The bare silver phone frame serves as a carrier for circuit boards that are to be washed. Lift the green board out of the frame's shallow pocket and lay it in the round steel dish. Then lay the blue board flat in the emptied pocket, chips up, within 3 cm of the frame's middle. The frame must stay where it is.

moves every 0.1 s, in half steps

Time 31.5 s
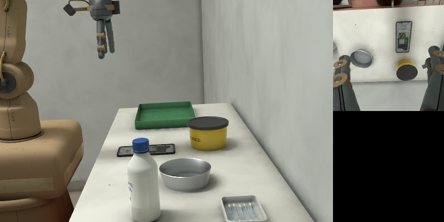C514 R461523504500600500499500600106t500437622i510562623m490562623e410480507

R499502504
R501502504
hold
R500502500
hold
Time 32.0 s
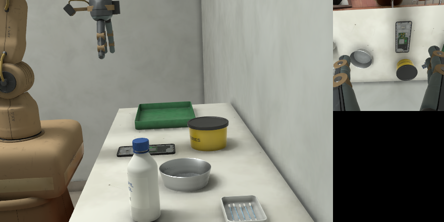C514 R461523504500600500499500600106t500437622i510562623m490562623e410480508

R499502502
hold
hold
hold
R502504507500504500500
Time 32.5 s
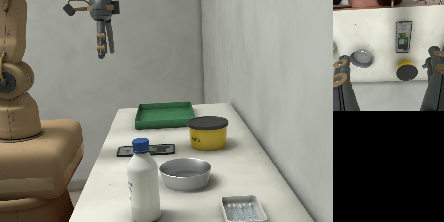C514 R461523504500600500500500600106t500437622i510562623m490562623e410480507

R509518511500524500500t500506500i500494500m500494500
R516532515500548500500t500512500i500489500m500489500
R523542521500566500500i500489500m500489500
R527548522500576500500t500510499i500490499m500490499
R527552522500578500500t500507499i500490499m500490499
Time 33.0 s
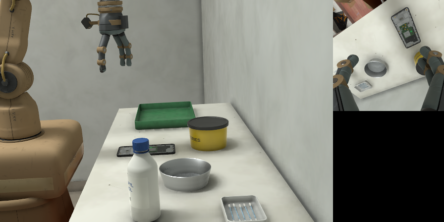C514 R467533508499600500551500586085t500450622i510549623m490549623e413481508

R525552522501578498500t500506500i500489496m500489496
R525552522499578498500t500505500i500488491m500488491
R526552520500580500500t500506498i500487487m500487487
R526552520501580498500t500507495i500490489m500490489
R526552520501578498500t500508492i500496494m500496494
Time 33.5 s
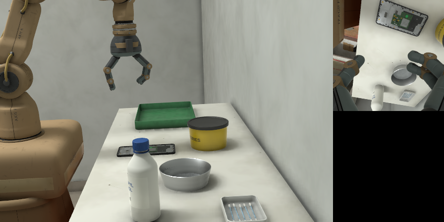C514 R474547513499600500596501528057t500459620i510530611m490530611e420483510

R523554521501578498500t500509489i500498497m500498497
R524554519501580498500t500511492i500499500m500499500
R522554519501580498500t500514498i500493497m500493497
R520554518501578498500t500498501i500499500m500499500
R520556516501578498500t500498497
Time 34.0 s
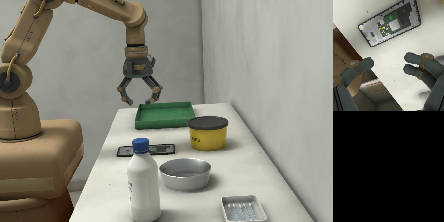C514 R480562518499600500589501455041t500471612i510527608m490527608e429487512

R518556516501578498500t500497496i500503501m500503501
R516556515500580500500t500504499i500496499m500496499
R515558513501580498500t500498501i500501500m500501500
R514558510501578498500t500500499
R509556511501576498500
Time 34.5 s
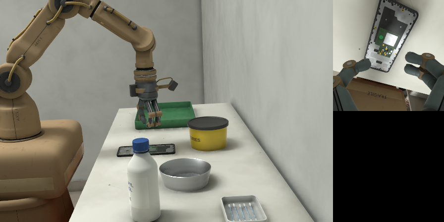C514 R484577521499600500535501406044t500469609i510528609m490528609e438493514

R508550509500568500500
R505542505500554500500
R501524502499532498500
R499508502
hold
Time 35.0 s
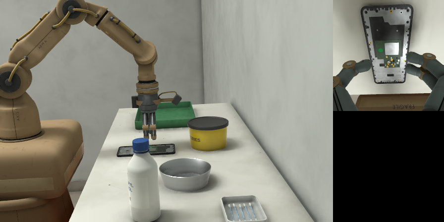C514 R485584521500600500502500400045t500470608i510529609m490529609e442497515

hold
hold
hold
R499502504
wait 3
R498518501
R498532501
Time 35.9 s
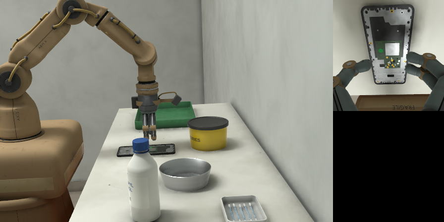C514 R484586521500600500502500400045t500470608i510529609m490529609e442498515

R498538501
R498536501
R499528502
R499520502
hold
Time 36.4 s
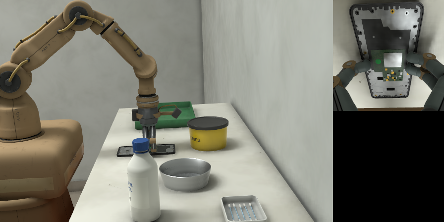C514 R484594521500600500502500400045t500470608i510529609m490529609e445501516

R499506502
hold
Rt500500501
Rt500504501i500498501m500498501
Rt500506501i500495501m500495501
hold
R499504504i500495500
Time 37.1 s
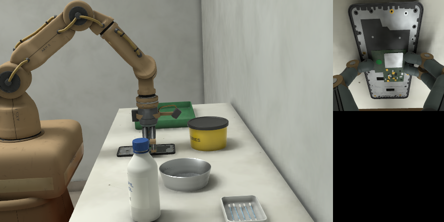C514 R484594521500600500502500400038t500474609i510526609m490526609e445501516

Rt500498500i500499500m500499500
Rt500500499i500498499m500498499
Rt500502498i500497499
Rt500503499m500497500
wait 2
R499492502i500497500
R499480502
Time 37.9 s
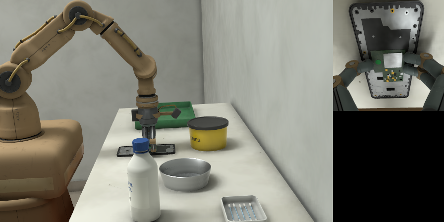C514 R484593521500600500502500400038t500473608i510525609m490525609e445501516

R500466500499502498500
R504454495500506494500
R507444481499510489500
R514440466499512487500
R524452444499514483500
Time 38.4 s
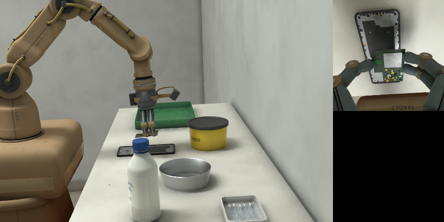C514 R486580517508600500496500400038t500473608i510525609m490525609e438493513

R532470426497516480500
R537488415497516480500
R538500411495516480500
R538504409493516479500
R538504411493516479500
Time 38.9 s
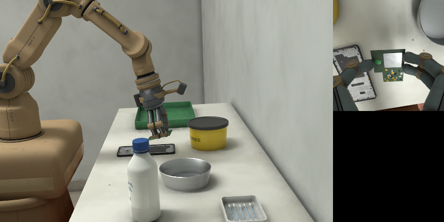C514 R496576493525597495481500402038t500473608i510525609m490525609e437492503

R539504413493516479500
R536504417493516479500
R532506426493514481500
R529508435492512483500
R523510448493510488500
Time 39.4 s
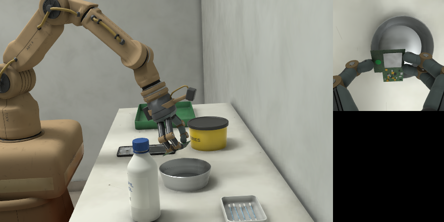C514 R505576471540591487468500405038t500473608i510525609m490525609e440497495

R517510461494508490500
R510506480
Rt500504499i500497499m500496498
hold
hold
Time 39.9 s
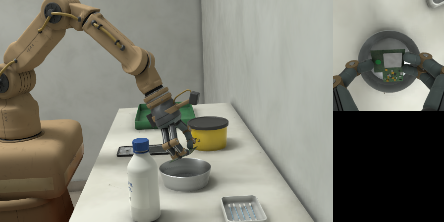C514 R508577465543589483464500407038t500473608i510525609m490525609e441499493

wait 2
R501502504
hold
R499502504
hold
R499502504
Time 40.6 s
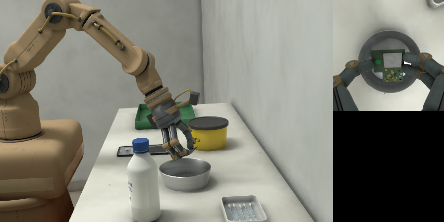C514 R508578465543588483464500407038t500473608i510525609m490525609e441499493

R499504504
R499520502
R502536501
R502542501
R499540502
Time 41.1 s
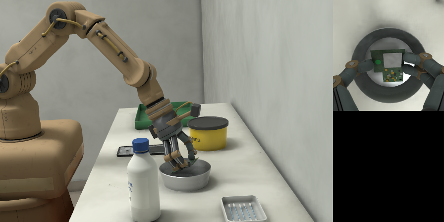C514 R508585465543589483464500407038t500473608i510525609m490525609e444502492

R499530504501500498500
R499522504
R499512504
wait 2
Rt500503499m500497499
Rt500501500i500499500m500499500
Rt500499500i500501500m500501500
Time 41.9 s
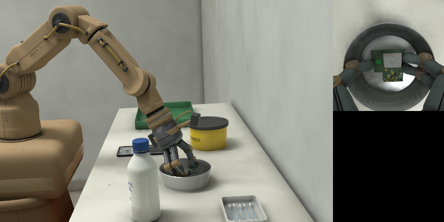C514 R508589465544588484464500407038t500473608i510525609m490525609e445504491

Rt500498500i500502500m500502500
hold
Ri500502500m500502500
hold
hold
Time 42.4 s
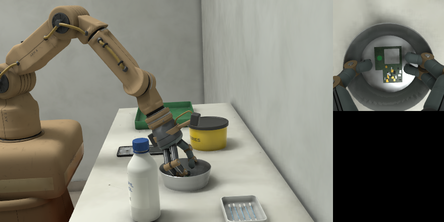C514 R508589465544588484464500407041t500471608i510527609m490527609e445504491

R499476504t500495501i500505501m500506501
R498446506500498500500t500489507i500510508m500512508
R498424514501484498500t500486512i500512513m500513513
R497418524501472496500t500482512i500514512m500513512
R497438539504472495500t500483507i500517507m500516507
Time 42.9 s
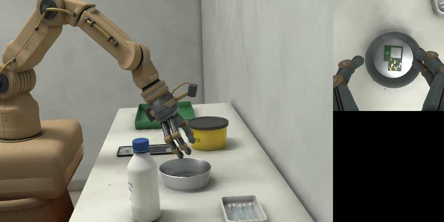C514 R508572469548587490477502403074t500454621i510542622m490543621e439496493

R500462550504476495500t500482503i500520503m500519503
R501474556503476497500t500487501i500513502m500513502
R500478558503476497500t500491500i500510500m500510500
R502486559503478497500t500496500
R503496563505478497500
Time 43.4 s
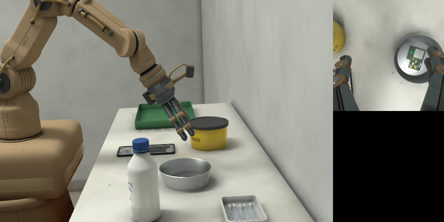C514 R508566484552586503499505400106t500438622i510561623m490561623e434492497

R502500565505478497500
R501500563503478497500i500501500m500501500
R501500563503476497500
R503500563505476497500
R503500563505478497500
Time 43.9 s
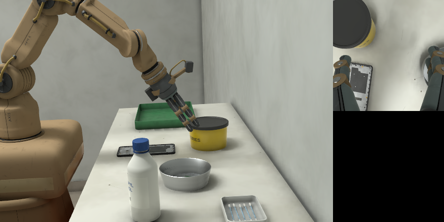C514 R509565501552584517521507402106t500437622i510562623m490562623e434491501

R502502565504478499500
R502502565504478499500
R503500563505476497500
R501500563505476497500
R501502563505478497500
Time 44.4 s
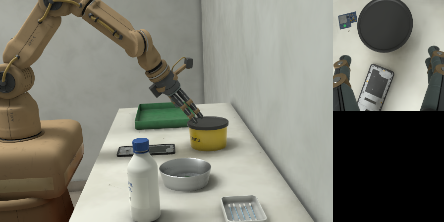C514 R509566518548582531541510409106t500437622i510562623m490562623e436492505

R503502563504478499500
R503500563504478499500
R503502563507476498500
R503502563507476498500
R503500563504478499500
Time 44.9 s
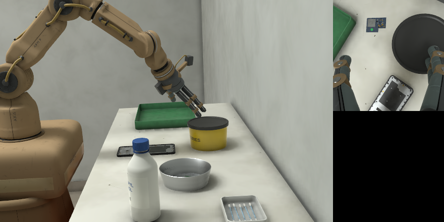C514 R510566536541580544560513421106t500437622i510562623m490562623e440495509

R503500563504478499500
R503502563504478499500
R503502563504478499500
R503504561506476500500
R503508561506478500500
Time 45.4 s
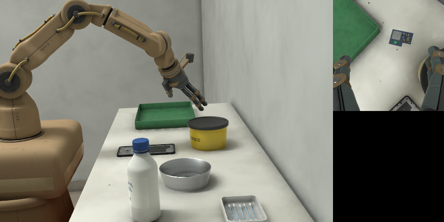C514 R511566553530578555575516436106t500437622i510562623m490562623e445500515

R504512559504478499500
R504516559504478499500
R506534558506474500500
R509554550506472500500
R510558532506476500500
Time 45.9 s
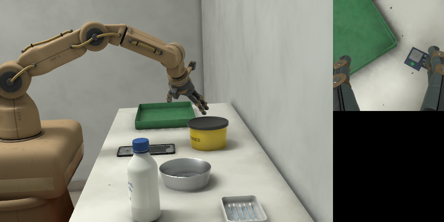C514 R512575567516575564588519456106t500437622i510562623m490562623e453514520

R507548512504482499500
R503528503502490499500
R502512501
hold
hold
hold
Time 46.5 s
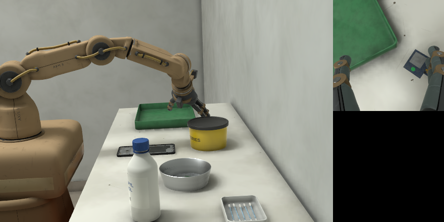C514 R513580568512574566591519462106t500437622i510562623m490562623e456523520

hold
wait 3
R494508498492494498500
R487516496485486496500
R485522496481482493500
R487524496482482491500
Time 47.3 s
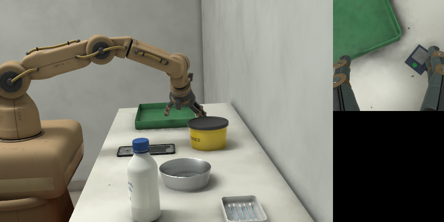C514 R510584566509581559595511470106t500437622i510562623m490562623e455523522

R488524497482482491500
R492524500482484491500
R496524501490490493500
R498520501
R499512502498500499500
